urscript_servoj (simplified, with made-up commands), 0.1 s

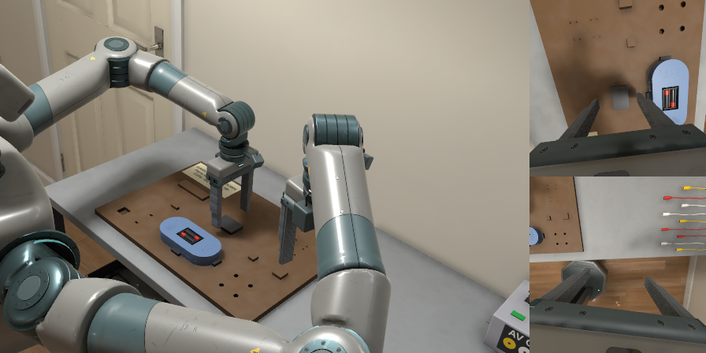R joints 123 66 -91 119 -63 108 -123, 443 -367 278, 0 0 -100, 0 -100 0, 128. L joints 99 28 -102 100 -84 81 -7, 604 104 53, 0 0 -100, -98 -21 0, 88. Torso joints 594. Base. Camera -91 -901 945, 52 66 -54, 81 -58 6
right: servoj([2.1430, 1.1453, -1.5908, 2.0751, -1.1074, 1.8843, -2.1395])
right: rq_move(0)
left: servoj([1.7266, 0.4816, -1.7838, 1.7431, -1.4595, 1.4078, -0.1237])
left: rq_move(80)
set_torso([0.594])
set_base([0.000, 0.000, 0.0000])

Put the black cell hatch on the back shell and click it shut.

left: servoj([1.7274, 0.4834, -1.7824, 1.7622, -1.4611, 1.4089, -0.1324])
set_base([0.000, 0.000, -0.0004])
